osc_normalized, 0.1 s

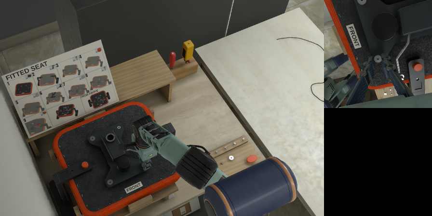R 409 192 280, 0 0 -100, 100 0 0, 21. Base. Camera -265 526 1865, 46 -27 -84, -47 -88 3

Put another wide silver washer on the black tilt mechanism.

[0.000, 0.001, -0.021, 0.000, 0.000, 0.000, 0.83, 0.000, 0.000, 0.000]
